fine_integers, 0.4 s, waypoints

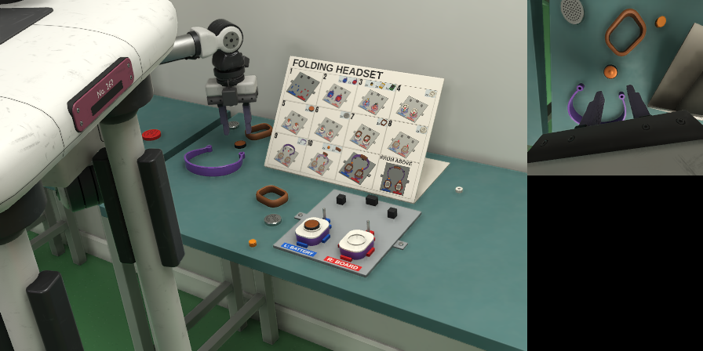R 809 -38 797, -1 -1 -100, 19 -98 0, 41. Base. Camera -642 -601 1546, 82 29 -49, 27 -96 -10
80941,-3814,79734,31230,2921,-161,4079,0,0,0

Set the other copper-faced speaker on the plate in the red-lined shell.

83439,-3046,76970,31311,2797,-139,4079,-5,-4,0
